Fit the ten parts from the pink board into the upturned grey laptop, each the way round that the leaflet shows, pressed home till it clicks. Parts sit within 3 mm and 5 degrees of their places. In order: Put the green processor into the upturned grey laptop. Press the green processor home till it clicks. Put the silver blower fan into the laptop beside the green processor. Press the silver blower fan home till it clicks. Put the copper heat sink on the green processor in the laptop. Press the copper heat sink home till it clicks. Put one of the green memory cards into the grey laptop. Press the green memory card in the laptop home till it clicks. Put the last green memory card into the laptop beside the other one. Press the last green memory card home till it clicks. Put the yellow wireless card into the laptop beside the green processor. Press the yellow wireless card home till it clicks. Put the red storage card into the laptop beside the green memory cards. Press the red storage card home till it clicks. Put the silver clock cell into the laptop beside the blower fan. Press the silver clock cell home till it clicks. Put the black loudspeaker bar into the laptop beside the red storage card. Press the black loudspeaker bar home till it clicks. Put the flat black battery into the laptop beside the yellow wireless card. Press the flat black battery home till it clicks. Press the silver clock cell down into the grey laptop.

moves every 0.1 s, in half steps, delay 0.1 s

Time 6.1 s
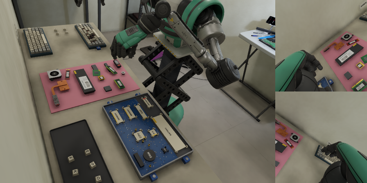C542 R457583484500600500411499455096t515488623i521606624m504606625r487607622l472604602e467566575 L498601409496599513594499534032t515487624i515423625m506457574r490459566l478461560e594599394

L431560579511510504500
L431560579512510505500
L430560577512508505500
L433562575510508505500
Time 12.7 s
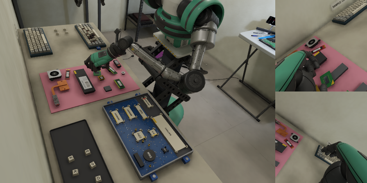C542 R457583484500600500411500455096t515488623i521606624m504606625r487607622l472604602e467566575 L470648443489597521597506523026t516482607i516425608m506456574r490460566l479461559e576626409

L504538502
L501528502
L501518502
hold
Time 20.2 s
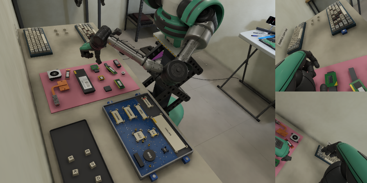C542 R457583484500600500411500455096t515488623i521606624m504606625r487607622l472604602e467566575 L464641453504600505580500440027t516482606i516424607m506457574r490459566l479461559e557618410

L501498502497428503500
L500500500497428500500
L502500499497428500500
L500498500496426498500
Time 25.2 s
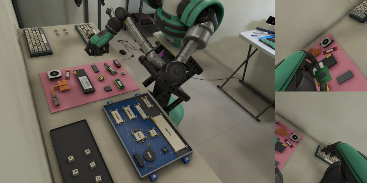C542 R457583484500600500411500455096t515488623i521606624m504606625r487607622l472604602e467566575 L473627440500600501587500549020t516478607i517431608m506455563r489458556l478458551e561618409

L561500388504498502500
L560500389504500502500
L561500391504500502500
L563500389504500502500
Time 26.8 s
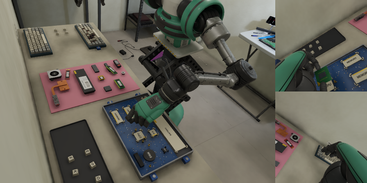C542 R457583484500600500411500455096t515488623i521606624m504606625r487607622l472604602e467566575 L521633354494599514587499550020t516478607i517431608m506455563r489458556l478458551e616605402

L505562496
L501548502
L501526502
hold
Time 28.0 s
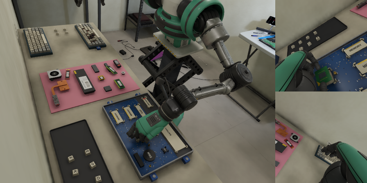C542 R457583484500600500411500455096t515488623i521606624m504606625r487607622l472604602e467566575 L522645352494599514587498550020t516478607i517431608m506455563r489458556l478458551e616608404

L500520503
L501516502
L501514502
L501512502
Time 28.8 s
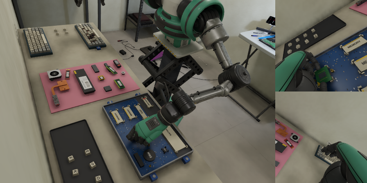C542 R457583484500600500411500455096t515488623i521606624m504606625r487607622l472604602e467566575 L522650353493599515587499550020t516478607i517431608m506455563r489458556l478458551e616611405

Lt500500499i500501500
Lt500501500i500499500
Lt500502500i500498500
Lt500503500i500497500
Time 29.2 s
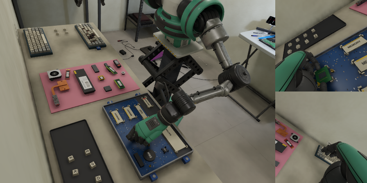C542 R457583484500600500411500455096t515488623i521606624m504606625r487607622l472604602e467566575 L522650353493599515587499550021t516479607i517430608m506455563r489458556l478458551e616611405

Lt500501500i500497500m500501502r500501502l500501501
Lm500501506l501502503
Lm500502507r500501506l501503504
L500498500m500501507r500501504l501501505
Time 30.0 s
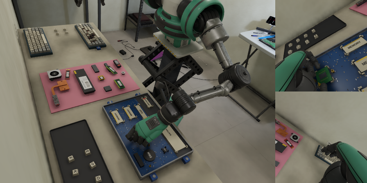C542 R457583484500600500411500455096t515488623i521606624m504606625r487607622l472604602e467566575 L522649353493599515587499550024t516480607i517427608m506456573r490460563l478461558e616611405

L502496506474502491500t501488499i501512499m500500501
L504498505471502488500t500495500i500505500
L503498503482502492500i501505500
Lt500502500i501505500
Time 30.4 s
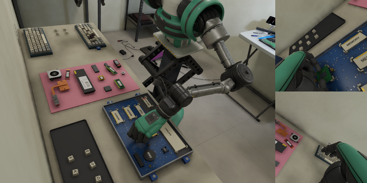C542 R457583484500600500411500455096t515488623i521606624m504606625r487607622l472604602e467566575 L523649353498600500587501549012t517472607i517435608m506457574r490460566l478461560e618609405

Lt501499500
Lt500496500i500505500
Lt500495500i500504500
Lt500495500
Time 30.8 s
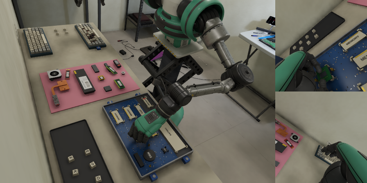C542 R457583484500600500411500455096t515488623i521606624m504606625r487607622l472604602e467566575 L523649353499600499587501548007t517471607i518441608m506457574r490460566l478461560e618609405

Lt500496500
Lt500496500
Lt500497499
Lt500501499
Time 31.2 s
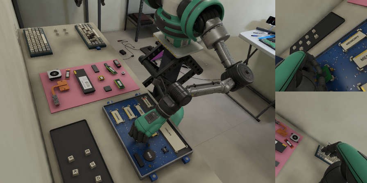C542 R457583484500600500411500455096t515488623i521606624m504606625r487607622l472604602e467566575 L523649353499600499587501548000t517464606i518443608m506457574r490460566l478461560e618609405

Lt501499498i501504498m500500499r500500499l501500499
Lt500499500i500501500m500499500l501500500
Lt500499500i500501500m500499500
L500502500t500497499i500502499m500500499r500500499l500500499
L500506500t500501500i500499500m500500501r500500501l500500501
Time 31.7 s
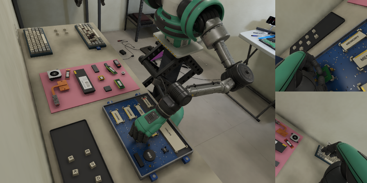C542 R457583484500600500411500455096t515488623i521606624m504606625r487607622l472604602e467566575 L523649353499600499587501548000t518464606i519444608m506456574r490460566l479461559e618609405

L500508500t500499501r500500501
L500508500m500500501l500500501
hold
L501506502i499498502
hold
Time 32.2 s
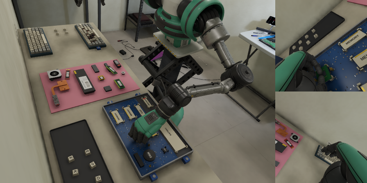C542 R457583484500600500411499455096t515488623i521606624m504606625r487607622l472604602e467566575 L523650353499600499587501548000t517463606i519444606m506456574r490460566l478461560e618609405

hold
L500512500i499498503
L500518500
L501524502i499497503
L501528502
L503530500i499496504
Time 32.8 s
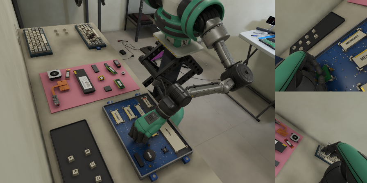C542 R457583485499600500411499455096t515488623i521606624m504606625r487607622l472604602e467566575 L522650353498600499587502549000t517463606i519445606m506456574r490460566l478461560e618610405

L501524502t500502500i498493504
L501512502t500502501i498492505
L501498502i498492505
L500496500i498491506
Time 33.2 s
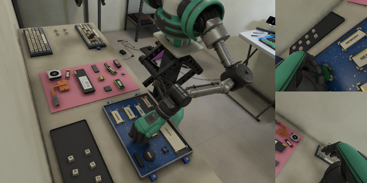C542 R457583485500600500411499455096t515488623i521606624m504606625r487607622l472604602e467566575 L523650353498600499587502549000t517464605i519444606m506456574r490460566l478461560e618610406

L500498500
Li499497502
Li499498501
L500500500i500499500
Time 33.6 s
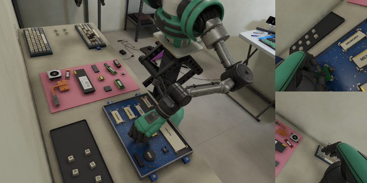C542 R457583484500600500411499455096t515488623i521606624m504606625r487607622l472604602e467566575 L523649353499600499587501548003t517466607i518438610m506456574r490460566l478461560e618610405

L500488500
L500470500i500500499
L500446500i500502499
L499428498i500503498
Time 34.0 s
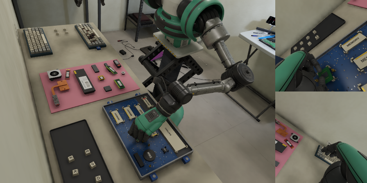C542 R457583484500600500411500455096t515488623i521606624m504606625r487607622l472604602e467566575 L523644353499600499587501548003t517466607i518438609m506456574r490460566l478461560e618608404

L499422498
L500424500
L500440500i500501500
L500460500
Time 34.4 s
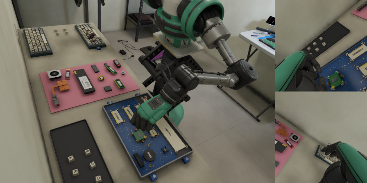C542 R457583484500600500411500455096t515488623i521606624m504606625r487607622l472604602e467566575 L523630353499600499587501548002t517466607i518440608m506456574r490460566l478461560e617604402

L500480500
L500492500
hold
hold
hold
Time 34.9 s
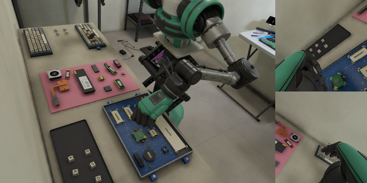C542 R457583484500600500411500455096t515488623i521606624m504606625r487607622l472604602e467566575 L523627353499600499587501548002t517465607i518441608m506456574r490460566l478461560e617602401

hold
Lt500501501i499499502
Lt501508509i498490511
Lt500525517i497473517
Lt500535515i497463512
Lt499535506i500468503
Lt498522500i501482498
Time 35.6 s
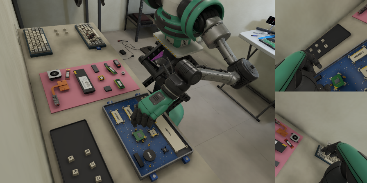C542 R457583484500600500411500455096t515488623i521606624m504606625r487607622l472604602e467566575 L523627353499600499587501548050t518496625i514406626m506456574r490460566l478461560e617602401

Lt498511498
hold
hold
B501502496
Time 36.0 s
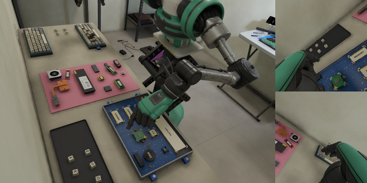C542 R457583484500600500411500455096t515488623i521606624m504606625r487607622l472604602e467566575 L523627353499600499587501548071t516511623i515395624m506456574r490460566l478461560e617602401

B502506483
B505512464
B508518448
B510522438
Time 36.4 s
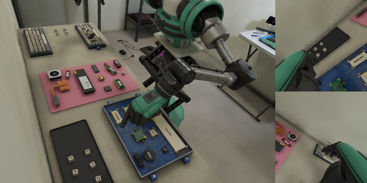C542 R455583489499600500408499461096t515488623i521606624m504606625r487607622l472604602e473566580 L512626354499600499591501542072t516512623i515395624m506456574r490460566l478461560e606602393

B510523435
B509521438
B507517449
B505512464
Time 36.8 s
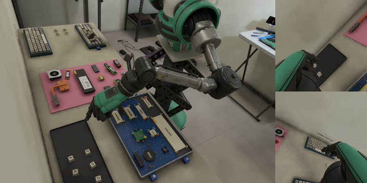C542 R452583500500600500402500478096t515488623i521606624m504606625r487607622l472604602e485566587 L483627357499600500597501526072t516512623i515395624m506456574r490460566l478461560e584602380

B503506483
hold
hold
hold
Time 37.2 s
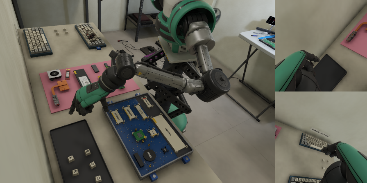C542 R451583504500600500401500483096t515488623i521606624m504606625r487607622l472604602e487566588 L476627359499600500598501521072t516512623i515395624m506456574r490460566l478461560e580602378

hold
hold
L500498500
L500484500
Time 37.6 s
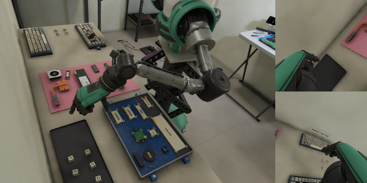C542 R451583504500600500401500483096t515488623i521606624m504606625r487607622l472604602e487566588 L476627360499600500598501521072t516512623i515395624m506456574r490460566l478461560e580602379

L500470500
L500464500
L500468500
L500478500
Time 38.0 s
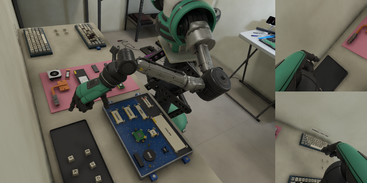C542 R451583504500600500401500483096t515488623i521606624m504606625r487607622l472604602e487566588 L476622360499600499598501521072t516512623i515395624m506456574r490460566l478461560e579600378

hold
hold
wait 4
L502502501
hold
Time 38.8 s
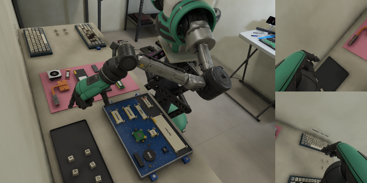C542 R451583504500600500401500483096t515488623i521606624m504606625r487607622l472604602e487566588 L476619360499600500598501521072t516512623i515395624m506456574r490460566l478461560e579599377

hold
L500498500
hold
L499498502
L497500505
L491502511502502501500
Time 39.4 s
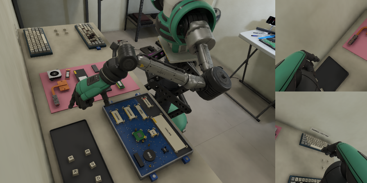C542 R451583504500600500401500483096t515488623i521606624m504606625r487607622l472604602e487566588 L476619360499600500598501521072t516512623i515395624m506456574r490460566l478461560e579599377

L487506518503504502500e493504500
L481508526505506503500e487510501
L476510535507508504500e485512502
L471508543507510504500e480510502
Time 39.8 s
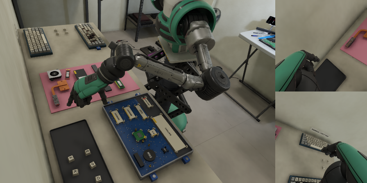C542 R451583504500600500401500483096t515488623i521606624m504606625r487607622l472604602e487566588 L473621363498600502598501519072t516512623i515395624m506456574r490460566l478461560e578599377

L465508551508512505500e476510501
L462508561510514504500e473510502
L458508571510516504500e467510503
L454504577510518506500e465508504
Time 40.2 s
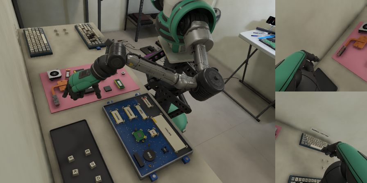C542 R451583504500600500401500483096t515488623i521606624m504606625r487607622l472604602e487566588 L466623374496600507599503511072t516512623i515395624m506456574r490460566l478461560e573601378

L454502585510520506500e463506503
L455500590508520505500e458502502
L456496597507522507500e456498503
L458492601507524507500e456492503
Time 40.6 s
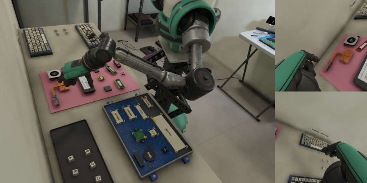C542 R451584504500600500401500483096t515488623i521606624m504606625r487607622l472604602e487566588 L457624391494599514600506497072t516512623i515395624m506456574r490460566l478461560e564602378

L461492603506524506500e453488504
L467490602504524505500e453482504
L472490601502524504500e453476504
L477490597501522503500e455472505
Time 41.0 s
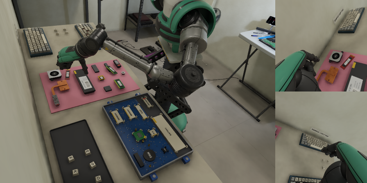C542 R451583504500600500401500483096t515488623i521606624m504606625r487607622l472604602e487566588 L449622412494598519598510481072t516512623i515395624m506456574r490460566l478461560e555600379

L483492591499522502500e456468506
L489492582496520502500e461464506
L495494572494518501500e464460505
L498496563493516500500e469458504
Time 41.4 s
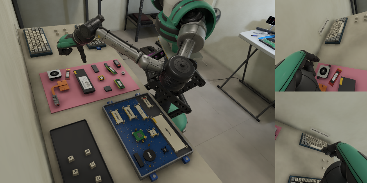C542 R451583504500600500401500483096t515488623i521606624m504606625r487607622l472604602e487566588 L445621431496598518593510466072t516512623i515395624m506456574r490460566l478461560e545593380

L500498552491516499500e471456505
L502500542491514499500e475454506
L504502531491510499500e480456506
L505504522489508498500e485458505
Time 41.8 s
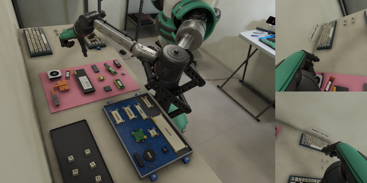C542 R451583504500600500401500483096t515488623i521606624m504606625r487607622l472604602e487566588 L445620442498599513589508455072t516512623i515395624m506456574r490460566l478461560e539584381

L505504515489506498500e487460506
L503502507491504499500e492462505
L503502502491502499500e495466504
L503502499493502500500e495472504
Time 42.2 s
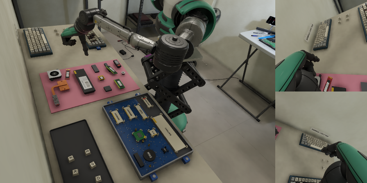C542 R451583504500600500401500483096t515488623i521606624m504606625r487607622l472604602e487566588 L446621445499600506587503451072t516512623i515395624m506456574r490460566l478461560e536576382

L504502498494502499500e499478502
L502500497496502500500e498480503
L499498497496500500500e498482503
L501500498
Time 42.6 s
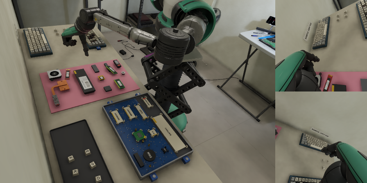C542 R451583504500600500401500483096t515488623i521606624m504606625r487607622l472604602e487566588 L446622444500600501586501450072t516512623i515395624m506456574r490460566l478461560e536571383

hold
hold
hold
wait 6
L490502494500506500500t500496501i500501500
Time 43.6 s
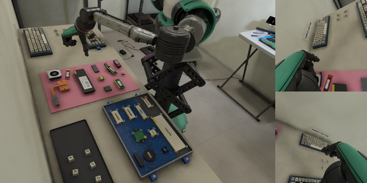C542 R451583504500600500401500483096t515488623i521606624m504606625r487607622l472604602e487566588 L446622444500600500587500450072t516512623i515395624m506456574r490460566l478461560e536570383

L478504486500514500500t500488502i500506502
L462508478500524500500t499483501i499511501
L447510472500532500500i499515501
L435512464500538500500t500496500i500511500
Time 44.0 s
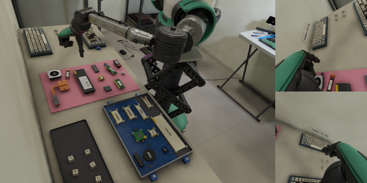C542 R451583504499600500401499483096t515488623i521606624m504606625r487607622l472604602e487566588 L441623440500600500580500440052t515498625i515405626m506456574r490460566l478461560e531572386

L429514458500540500500t500498500i500503500
L429522458500542500500i500502500
L436530462499538502500
L453546473499530502500e444526559
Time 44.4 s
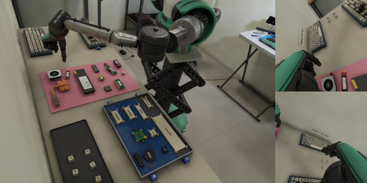C542 R451583504499600500401499483096t515488623i521606624m504606625r487607622l472604602e487566588 L428626433501600500562500422046t515494624i515411626m506456574r490460566l478461560e521577393

L469558481499518502500e461526547
L486556489499508502500e479524527
L494542494
L499522497499500502500
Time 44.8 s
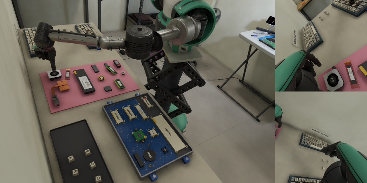C542 R451583504500600500401499483096t515488623i521606624m504606625r487607622l472604602e487566588 L421636429501600500549500413045t515494624i515413626m506456574r490460566l478461560e512583403

hold
hold
hold
L501514498
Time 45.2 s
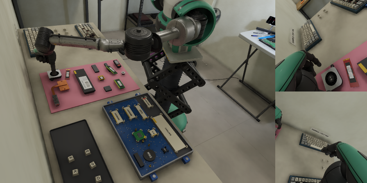C542 R451583504500600500401500483096t515488623i521606624m504606625r487607622l472604602e487566588 L421639429500600500549500413045t515494624i515413626m506456574r490460566l478461560e512584403

L503530499
L504538500
L502534501
L502528501
